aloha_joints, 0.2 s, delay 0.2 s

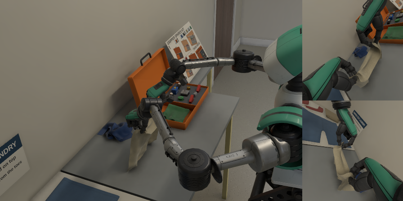R joints 90 34 -77 85 82 -58 3, 599 -35 1012, 5 5 -100, 68 73 7, 0, tips 16 42 122, 23 57 125, 7 57 124, -10 43 56, -22 41 51. L joints 89 46 -77 95 71 -60 23, 599 119 1010, 6 -3 -100, -88 47 -6, 1, tips 17 -43 122, 23 -59 125, 7 -57 124, -10 -43 56, -22 -42 51. Torso joints 260. Base. Camera 19 1115 1838, 40 -76 -51, -90 -43 -6
[1.549, 0.801, -1.350, 1.656, 1.234, -1.039, 0.401, 0.01, 0.017, -0.043, 0.122, 0.023, -0.059, 0.125, 0.007, -0.057, 0.124, -0.010, -0.043, 0.056, -0.022, -0.042, 0.051, 1.565, 0.596, -1.353, 1.484, 1.426, -1.004, 0.053, 0.01, 0.016, 0.042, 0.122, 0.023, 0.057, 0.125, 0.007, 0.057, 0.124, -0.010, 0.043, 0.056, -0.022, 0.041, 0.051, 0.260, 0.000, 0.000, 0.000]

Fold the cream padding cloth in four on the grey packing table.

[1.500, 0.861, -1.370, 1.775, 1.185, -1.029, 0.471, 0.00, 0.016, -0.052, 0.118, 0.022, -0.054, 0.123, 0.006, -0.053, 0.122, -0.010, -0.044, 0.056, -0.021, -0.041, 0.051, 1.539, 0.655, -1.401, 1.607, 1.396, -0.976, 0.109, 0.00, 0.017, 0.051, 0.119, 0.023, 0.052, 0.122, 0.006, 0.051, 0.121, -0.010, 0.042, 0.056, -0.021, 0.041, 0.052, 0.259, 0.000, 0.000, 0.000]
